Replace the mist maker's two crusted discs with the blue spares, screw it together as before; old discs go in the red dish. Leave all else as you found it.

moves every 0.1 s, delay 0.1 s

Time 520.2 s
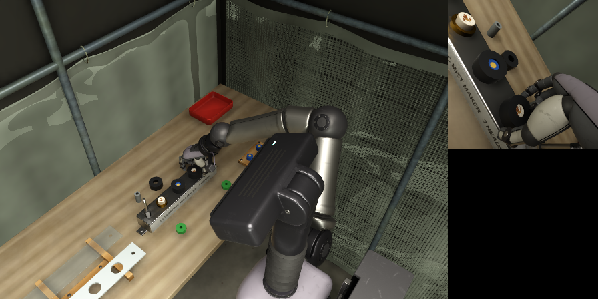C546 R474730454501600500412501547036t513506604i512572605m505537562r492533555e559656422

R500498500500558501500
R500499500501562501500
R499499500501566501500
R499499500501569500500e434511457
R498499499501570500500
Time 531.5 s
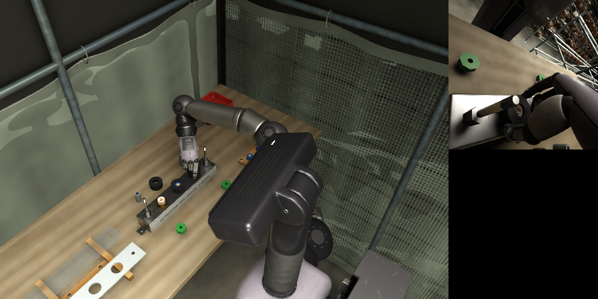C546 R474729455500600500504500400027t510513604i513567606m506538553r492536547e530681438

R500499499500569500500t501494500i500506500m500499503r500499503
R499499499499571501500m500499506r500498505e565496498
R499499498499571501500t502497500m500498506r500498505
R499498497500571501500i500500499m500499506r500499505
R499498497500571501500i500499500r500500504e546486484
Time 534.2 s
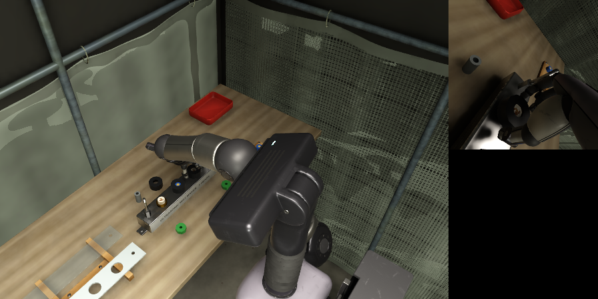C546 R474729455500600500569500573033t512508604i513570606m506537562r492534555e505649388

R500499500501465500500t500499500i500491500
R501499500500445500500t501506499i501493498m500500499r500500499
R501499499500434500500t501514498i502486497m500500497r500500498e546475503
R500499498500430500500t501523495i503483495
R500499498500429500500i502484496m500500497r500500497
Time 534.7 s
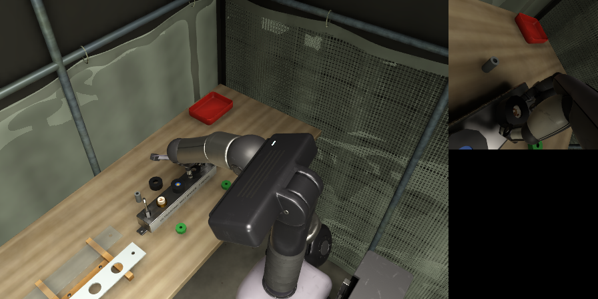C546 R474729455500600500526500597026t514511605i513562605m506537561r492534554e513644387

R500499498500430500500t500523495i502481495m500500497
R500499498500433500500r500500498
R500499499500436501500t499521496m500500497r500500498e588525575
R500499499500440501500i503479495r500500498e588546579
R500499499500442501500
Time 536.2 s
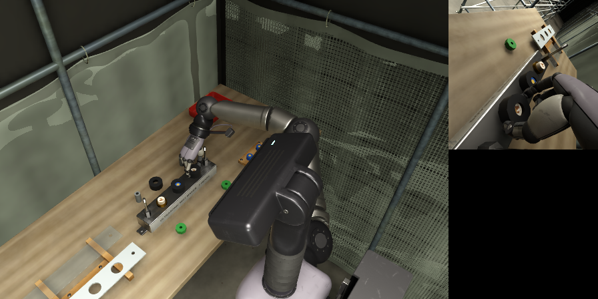C546 R474729455500600500448500415023t512516604i513566606m506538552r492535548e547679439

R500499498500442500500
R500499498500464499500
hold
hold
Rt503519496i502478494
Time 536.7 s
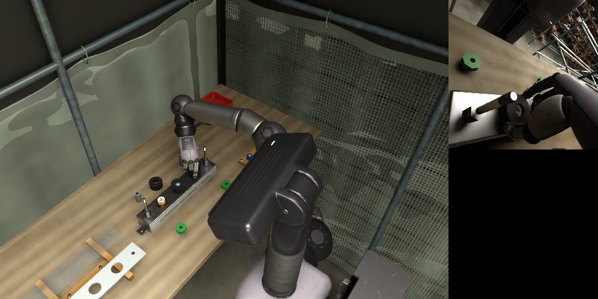C546 R474729455500600500516500401024t511515604i513564605m506538552r492536547e529681437

hold
Rt502514498i501484497
R501499499501501500500t501504500i501496500
R500499499501507500500t500499500i501501500
R500499500501527500500t500498500i501503500
R500499500500548500500t500497500i500503500
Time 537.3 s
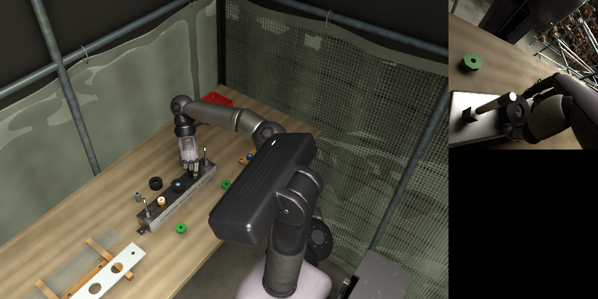C546 R474729455500600500514500401026t511513604i513566605m506538552r492536547e529681437

R501499499500564500500t500495500i500504500
R501499498500570500500t501494500i500506500m500499504r500499504
R500499498500572501500i500505500m500498506r500498505e567496498
R499498497499572501500i500502500m500499507r500498506
R499498498499572502500t501499500i500499500m500500506r500499505
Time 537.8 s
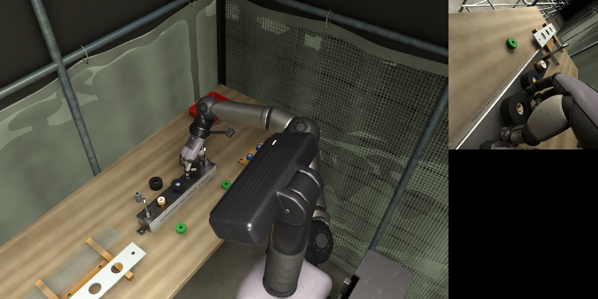C546 R475729455502600502431502428035t512507604i513574606m506536557r492534551e550678438

R498498497499572502500
R497499497500572502500m500500503
R497498497500571502500
R499497498500567502500
R501497500500563502500e446419429
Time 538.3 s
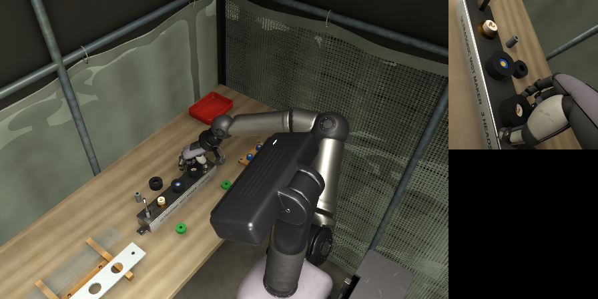C546 R474729454502600501402502520035t512507604i513572606m506536562r492534555e564666429

R502498501500561502500e429433423
R501498501500561501500e417453420
R500498500501563501500e413472422
R499499500501567501500
R499499499502570501500
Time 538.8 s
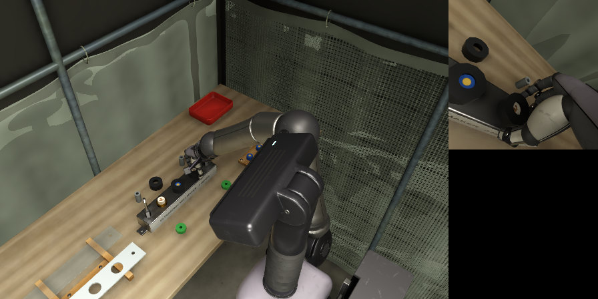C546 R475729455501600499453501588035t512507604i513572606m506536562r492534555e536640400

R498499499501571500500
R498499498501572500500e444523481
R498500498500572500500e456525503
R499500497501563500500
R500500498501542500500e480517513
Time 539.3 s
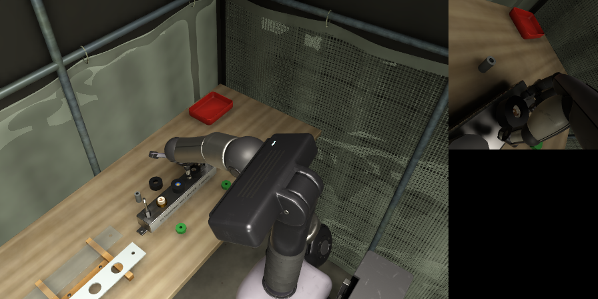C546 R474729455500600500551500586035t512507604i513572606m506536562r492534555e510646386

hold
R501499498500507500500
hold
hold
R500499499500499500500t500502500i499498500
R500499500500494500500t500511500i499490500
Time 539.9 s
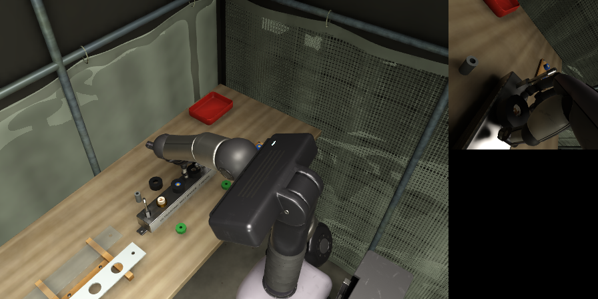C546 R474729454500600500572500570035t512507604i513572606m506536562r492534555e505650389

R500499500500475500500t501512500i500489500
R500499500500454500500t500511500i500489500
R501499499500439500500t500501500i501497500
R501499499500432500500t500510498i501490498m500500498r500500499e548476505
R501500499500429500500t501518497i503483496m500500497r500500497
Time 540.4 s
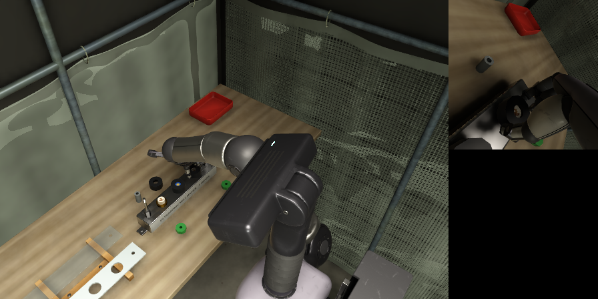C546 R474729455500600500539500592026t513512605i512564606m506536562r492534555e511645387

R500500498500428500500t500521495i502481495
R500500497500432500500t500523495i503480495m500500497e572497549
R500500498500437500500m500500497r500500498
R501500498500440501500r500500498
R500500498500442501500i502478494m500500497r500500498
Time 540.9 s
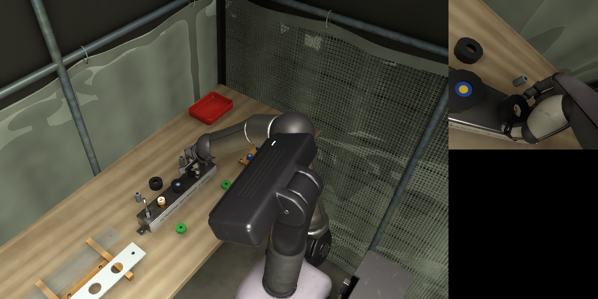C546 R474729455501600499446501584024t514514604i513564606m506537558r492534552e537641401

R500500498500442501500
R500500499501439500500t501520496m500500497r500500498
R501500499500435500500
R502500500500432500500
R502500501499430501500m500501499r500501499
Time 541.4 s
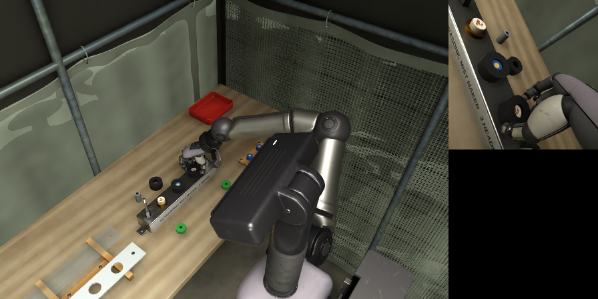C546 R474729454501600501401501516024t512514604i512563605m506537554r492534549e565668430

R502500500499429501500
R501500500498428501500
R501500500498428501500
R500500499498427500500t501519496m500500499r500501499
R500500499499427500500
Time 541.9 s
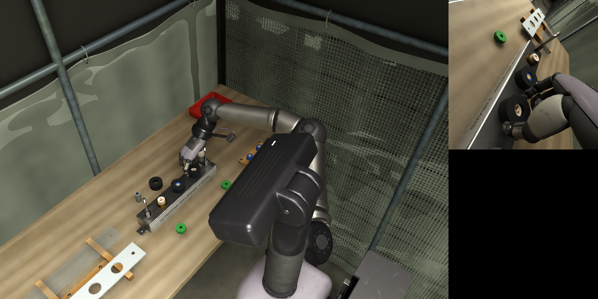C546 R474729455501600501433501426024t512515605i512565605m506538553r492535548e552679439

R500499499499430500500
R500498499499449499500
R500497499499471499500
R500497498500488499500
Rt503513498i502482497r499501500
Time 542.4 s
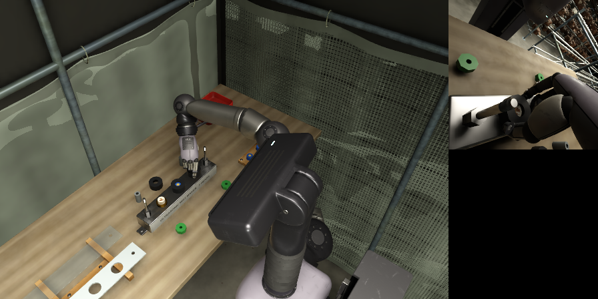C546 R474728455500600500510500401024t511515605i512565605m506538552r492536547e530681438

Rt503511498i502484497
Ri502485497
Rt501513498i502484497
Ri502485497
Rt501515497i502484497
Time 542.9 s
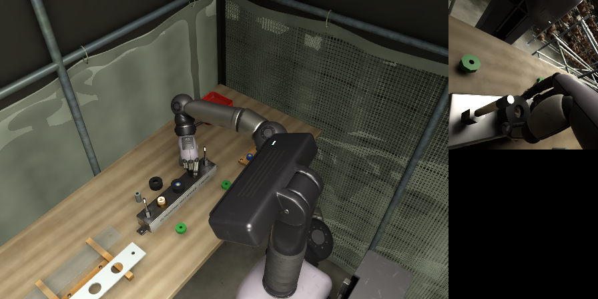C546 R474728454500600500514500401025t513514605i512564605m506538552r491536547e529681438

Rt500513498i501486498
Rt500509498i501489498
hold
Rt500509499
R500498499
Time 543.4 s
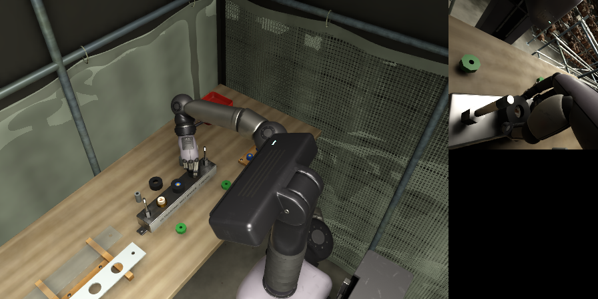C546 R474728454500600500514500401025t513514604i512564605m506538552r491536547e529681438

R500490498500501500500
R502480497500505500500t501511498i501488498
R508479486500521500500
R517485472501541500500
R525498459501559500500
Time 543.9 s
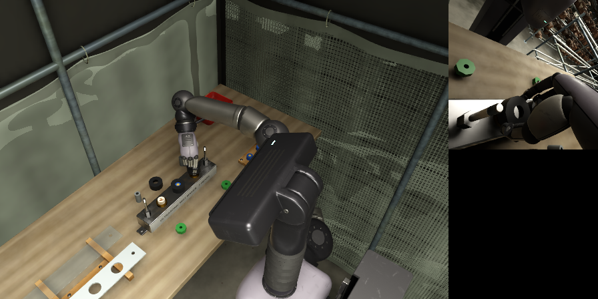C546 R475724454501600500507500400025t513513604i512563605m506537552r491536547e532679437

R528509452500570501500t501513498i502486498e608513497
R525519452499570501500t501515498i502484497e602531492
R521524455498566502500t501517497i502483496
R515528462498558502500t501521496i502480495e566561490
R509532470498550502500i503479495e546566492
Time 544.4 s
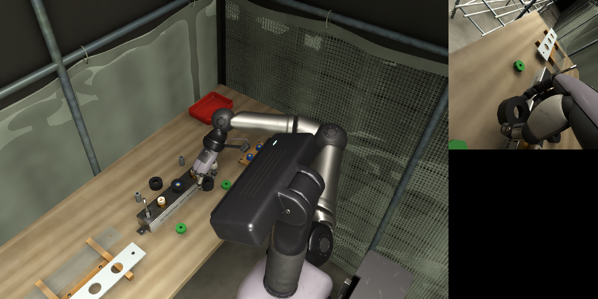C546 R486728438502600502426503433025t513513604i512563605m506537552r491536547e571684435

R505532480499538502500
R502526490500524501500t502522495
R500518496
R500510498500504500500
hold
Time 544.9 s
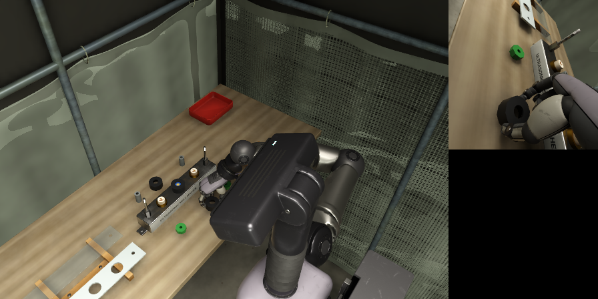C546 R488739430500600500403500477024t512513604i513563605m506537552r491536547e583703433

hold
hold
Rt502517497i501482496
Rt501507499i500492499
Rt500499500i500501500
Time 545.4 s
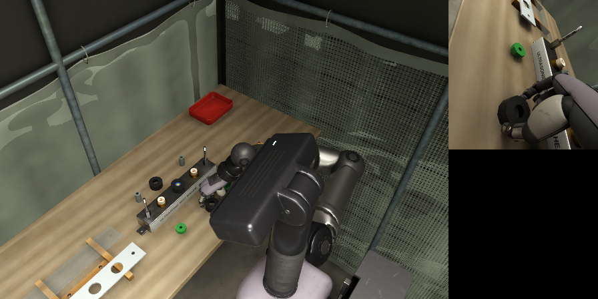C546 R488740430500600500403500478024t512514604i513563606m506537552r491536547e584704432

Rt500498500i501502500
Rt500497500i501503500
Rt500496500i500503500
Rt500494500i500506500m500499504r500499503
Rm500499505r501498505
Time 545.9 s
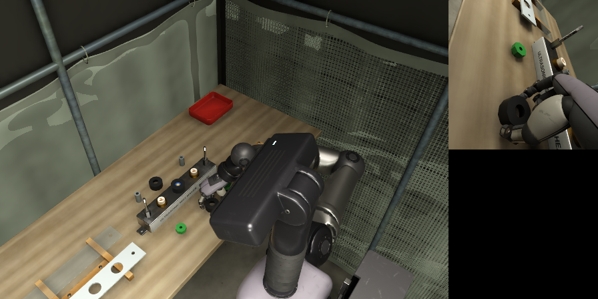C546 R488741430500600500403500478030t512510604i513568606m506537552r491536547e584704432

Rt500497500m500500505r501498506
Rm500500505r500499505
Ri499500499m500500505
R499492500r500500502
R499481500500501500500t501501500
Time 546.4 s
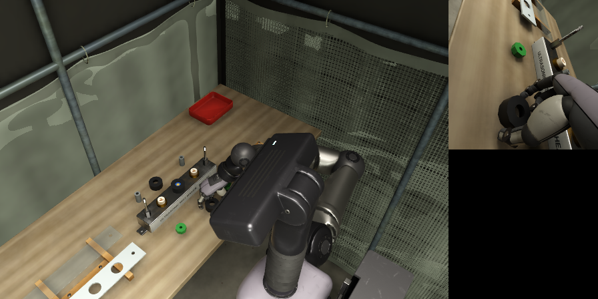C546 R488741430500600500403500478036t512506604i513572605m506536561r491534554e584704432

R494470509500512500500i500501500
R488463520500527500500e491481504
R479464535500542500500
R472467546500552500500
R469475550501553501500
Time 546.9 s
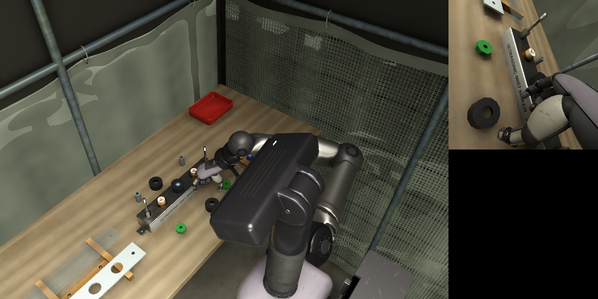C546 R484729437501600500400501509036t513507604i513572605m506537562r492534555e581698434

R470484549501550501500
R477498538501538501500
R485510525501525501500
R492516512501513501500
R497516505
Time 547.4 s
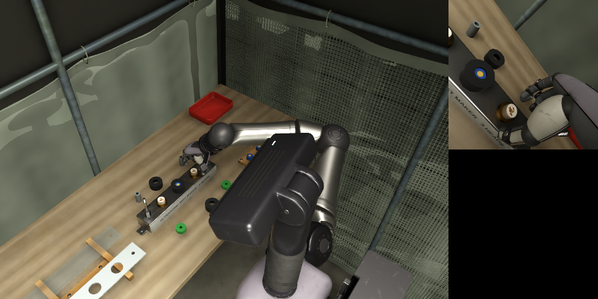C546 R475726454500600500421500561036t513507604i513572605m506537562r492534555e569682436

R499511501
hold
hold
hold
hold
hold
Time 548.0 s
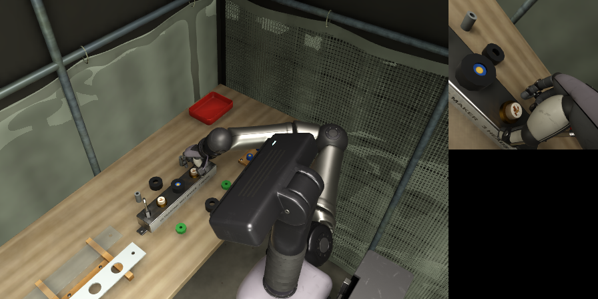C546 R474730455500600500423499563036t513507604i513572605m506537562r492534555e568682436

Rt500503500i500497500
Rt500511500i500488500
Rt500512500i500487500
Rt500511500i500488500
Rt500510500i500489500
Rt500509500i501490500
Rt500509500i500495500
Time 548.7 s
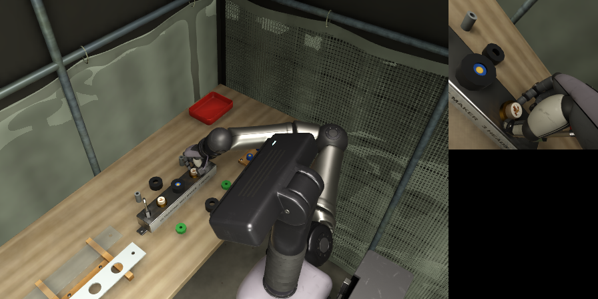C546 R474729455500600500423499563015t513520604i513557605m506537562r492534555e568682436

Rt500499500i500499500
Rt500502499i500495498
Rt501506498i502490497m500500498r500500498
Rt501509498i502489497m500500497
R500493499t501509497r500500498
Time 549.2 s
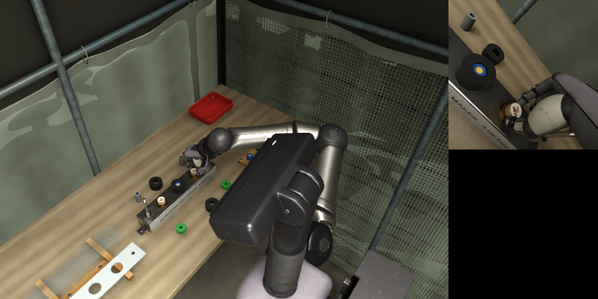C546 R474729455500600500423499563009t513523604i513553605m506537561r492534555e568682436

R499485500m500500497r500500498
R493479511500501500500r500500498
R486479525i501490497m500500497r500500498
R477487544500502499500
R469496558500503499500m500500497r500500498e458489505
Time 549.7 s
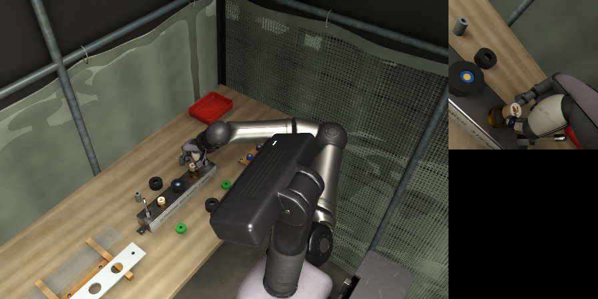C546 R473724458500600500423500564009t513524604i513552605m506537557r492534551e566679436

R465503567500504500500e449496507
R463507570500504501500e442503507
R465508568501504501500m500501498r500501498e440510506
R467508563
R473507551
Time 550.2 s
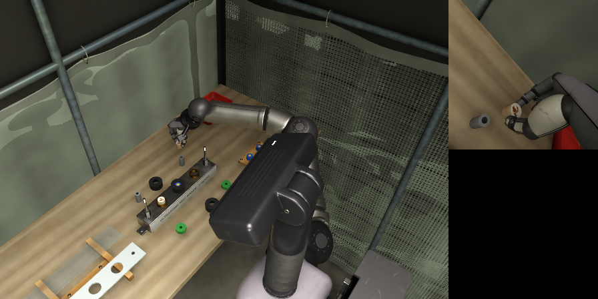C546 R460725484501600499426501567009t513524604i513552605m506537554r492534549e546677438

R479505538501502500500
R488503523r500501499
R494501511
hold
R500499500501500501500
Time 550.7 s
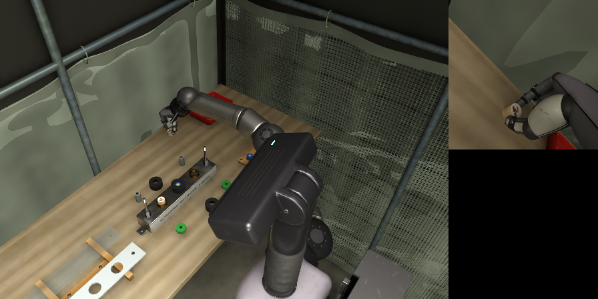C546 R452727500501600500428501569009t513524604i513552605m506538553r492536547e528684438

hold
hold
hold
B500498500
B500489500
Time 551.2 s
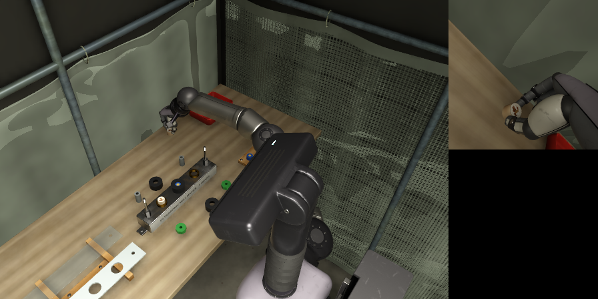C546 R452727500500600500428500569009t513524604i513552605m506538553r492536547e528684438

B500476500
B499461500
B499450500
B499443500
B500439499
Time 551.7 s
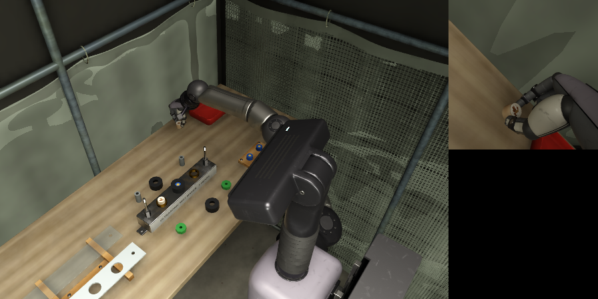C546 R461727511500600500428500569009t513524604i513552605m506538553r492536547e538684450

B500439499
B499443500
R499498498 B499451500
B500462500
B500475500
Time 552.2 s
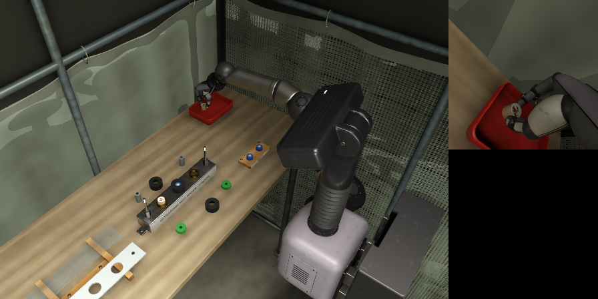C546 R482727536500600500428500569009t513524604i513552605m506538553r492536547e558684474

B500489500
hold
hold
hold
hold
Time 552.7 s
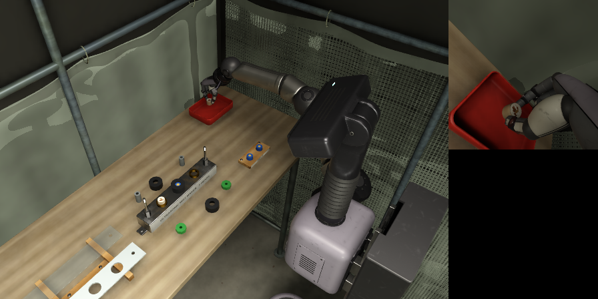C546 R485727540500600500428500569009t513524604i513552605m506538553r492536547e561683479

hold
hold
hold
R499501497
R498503495
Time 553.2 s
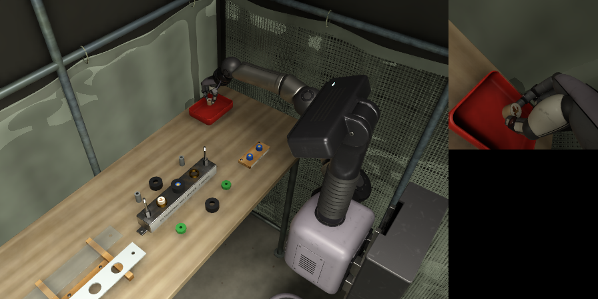C546 R485727541500600500428500569009t513524604i513552605m506538553r492536547e562684479

R498503495
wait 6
R500499498
hold
hold
R500498498
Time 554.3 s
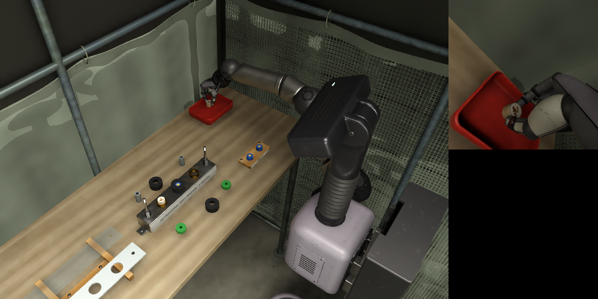C546 R485728540500600500428500569009t513524604i513552605m506538553r492536547e562684479

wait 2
R500508499500499500500
R500517499
R500524499
R500524499
R500520498
